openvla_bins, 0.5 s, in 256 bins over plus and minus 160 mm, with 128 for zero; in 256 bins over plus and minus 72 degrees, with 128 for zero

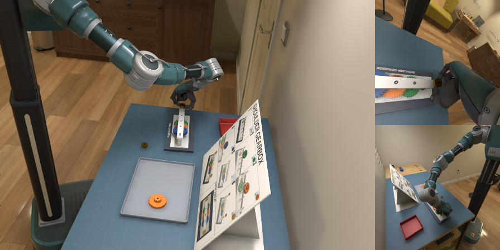R -20 -72 1410, -7 82 57, -87 -32 36, 12, tips 19 28 106, 18 65 108, 7 45 63, -10 43 56, -22 42 51. Base. Camera 801, 7 -82 -57

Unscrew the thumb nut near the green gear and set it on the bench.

129 129 127 122 196 175 49 127 125 128 127 132 127 128 128 135 128 127 134 128 127 132 128 128 128
